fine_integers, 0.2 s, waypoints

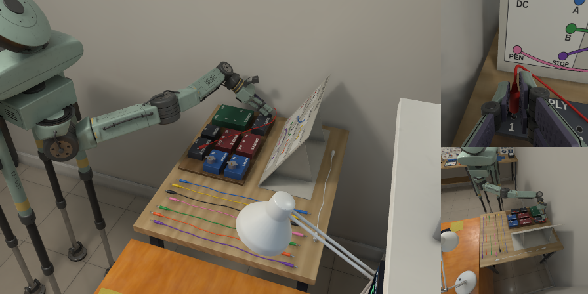R 614 729 79, 74 28 -61, 37 -93 2, 11. Base. Camera 1273 -654 1059, -43 66 -61, 84 54 0
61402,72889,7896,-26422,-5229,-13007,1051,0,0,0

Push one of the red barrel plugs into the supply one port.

61236,72795,7791,-26442,-5239,-12996,48,-1,-2,0
